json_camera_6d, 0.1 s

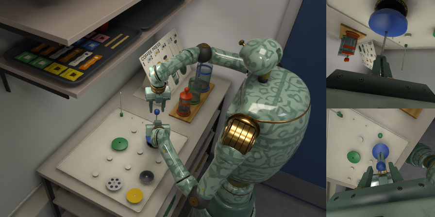R -29 4 1385, -6 74 67, 98 -7 17, 45. L -36 78 1456, -11 -23 97, -99 1 -11, 4. Base. Camera 1165, 6 -75 -66
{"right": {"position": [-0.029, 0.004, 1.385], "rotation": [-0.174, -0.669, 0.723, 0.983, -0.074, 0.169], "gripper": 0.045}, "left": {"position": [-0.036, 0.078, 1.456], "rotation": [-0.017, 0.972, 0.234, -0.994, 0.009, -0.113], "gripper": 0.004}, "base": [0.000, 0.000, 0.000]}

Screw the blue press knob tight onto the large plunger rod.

{"right": {"position": [-0.030, 0.012, 1.392], "rotation": [-0.399, -0.634, 0.662, 0.915, -0.227, 0.334], "gripper": 0.045}, "left": {"position": [-0.036, 0.078, 1.455], "rotation": [-0.020, 0.973, 0.232, -0.993, 0.007, -0.115], "gripper": 0.001}, "base": [0.000, 0.000, 0.000]}
